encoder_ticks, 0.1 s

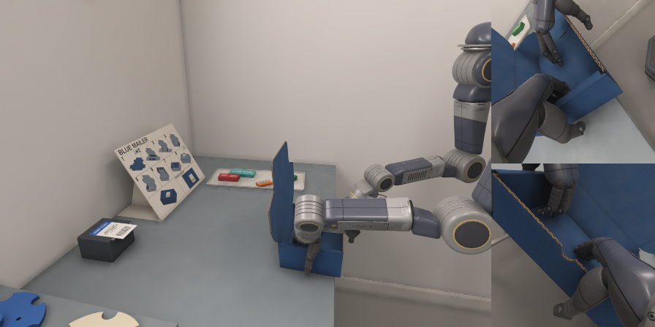R joints -18 0 -10 85 -10 -45 19, 445 -25 813, 6 5 -100, 97 25 7, 96, tips 16 -8 123, 21 106 124, 4 105 125, -12 107 122, -28 105 102. L joints 7 30 -8 54 38 -82 -97, 513 128 820, 8 7 -99, 2 100 7, 33, tips 15 -23 124, 21 -68 125, 4 -72 125, -12 -71 121, -27 -73 109. Torso joints 697. Base. Camera 482 865 1388, 25 -90 -35, -97 -26 -3
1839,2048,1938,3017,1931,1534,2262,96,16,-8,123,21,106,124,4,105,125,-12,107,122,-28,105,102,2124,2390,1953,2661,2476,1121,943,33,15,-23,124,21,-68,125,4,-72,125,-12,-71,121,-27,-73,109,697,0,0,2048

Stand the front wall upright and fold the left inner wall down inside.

1841,2059,1940,2997,1951,1511,2250,94,16,-8,123,21,106,124,4,99,127,-13,106,122,-28,105,102,2124,2392,1953,2658,2476,1122,942,34,15,-23,124,21,-72,125,4,-72,125,-12,-71,121,-27,-73,109,697,0,0,2048
